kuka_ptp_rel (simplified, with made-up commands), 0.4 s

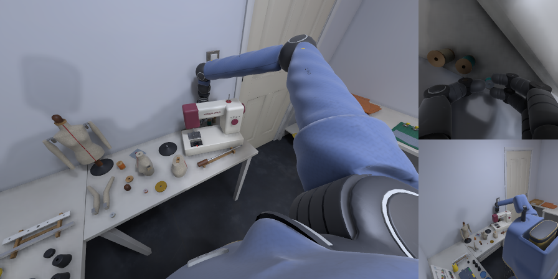R joints 103 43 -119 85 -66 10 13, 885 -378 810, 9 5 -100, -48 88 0, 8, tips 0 -16 158, 15 15 160, -15 14 160. Torso joints 611. Base. Camera 130 -44 1430, 63 -33 -70, -46 -89 0

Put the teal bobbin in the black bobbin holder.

PTP_REL {A1 2.96, A2 0.31, A3 -0.01, A4 -0.44, A5 -4.84, A6 3.41, A7 -3.42}
GRIP(0.0)
